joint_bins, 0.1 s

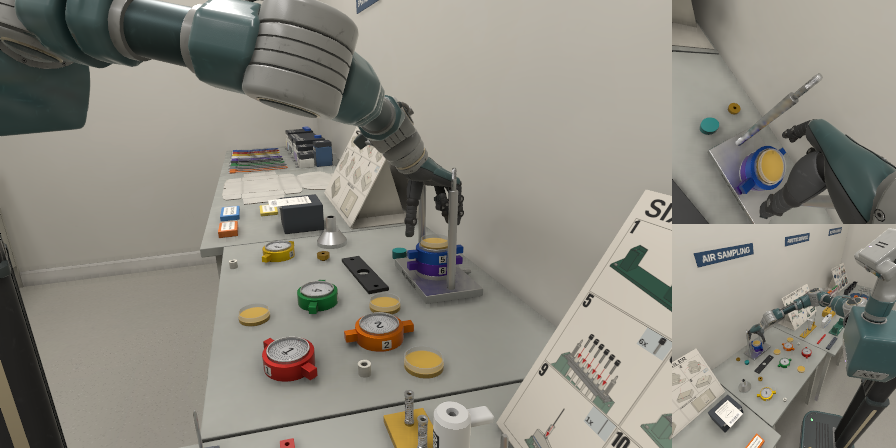R joints 65 59 -85 92 43 -50 53, 605 -301 119, 0 -8 -100, 100 -7 0, 96, tips 15 -10 123, 24 102 126, 7 104 125, -10 41 66, -22 40 60. Torso joints 749. Base. Camera -11 -833 388, 56 77 -31, 80 -60 -5

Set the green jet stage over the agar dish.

127 135 126 138 132 136 112 255 128 128 128 128 128 128 128 128 128 128 128 128 128 128 128 128 128 128 128
